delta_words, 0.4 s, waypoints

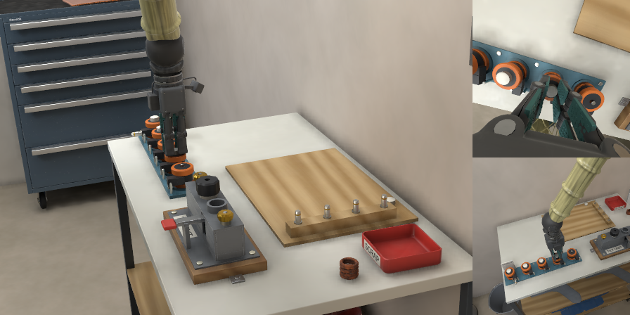R -177 611 1600, 0 100 0, 28 0 -96, 18. Camera 686, -2 38 93, 100 6 0

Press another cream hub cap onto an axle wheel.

R down 14 tipaway 0 close 18
